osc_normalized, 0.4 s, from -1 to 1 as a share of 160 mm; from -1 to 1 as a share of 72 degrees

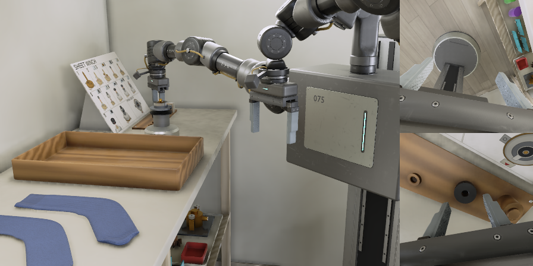R 119 -922 55, 0 0 -100, -13 -99 0, 58. L 314 -43 169, 0 0 -100, 0 -100 0, 110. Base. Camera 1045 721 468, -55 -79 -27, -82 57 -2

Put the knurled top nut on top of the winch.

[0.051, -0.003, -0.147, 0.000, 0.000, 0.000, -0.05, 0.000, 0.000, 0.000, 0.000, 0.000, 0.000, -1.00, 0.000, 0.000, 0.000]
